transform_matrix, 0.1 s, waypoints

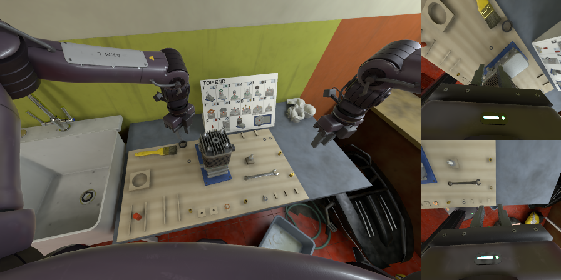R 482 -361 1052, 0 0 -100, 30 -95 0, 30. L 530 131 1012, 0 0 -100, 83 -55 0, 29. Base. Head 3 52. Camera 131 3 1494, 61 3 -79, 5 -100 0
right matrix: 0.955 0.298 0.001 0.482 0.298 -0.955 0.003 -0.361 0.002 -0.002 -1.000 1.052; gripper: 0.030
left matrix: 0.553 0.833 -0.003 0.530 0.833 -0.553 0.002 0.131 0.000 -0.004 -1.000 1.012; gripper: 0.029
base: 0.000 0.000 0.000
head: 0.052 0.908

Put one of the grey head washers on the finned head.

right matrix: 0.952 0.305 -0.007 0.482 0.305 -0.952 0.001 -0.360 -0.007 -0.003 -1.000 1.053
left matrix: 0.278 0.961 0.000 0.533 0.960 -0.278 0.007 0.142 0.006 -0.002 -1.000 0.927
base: 0.000 0.000 -0.001
head: 0.035 0.906
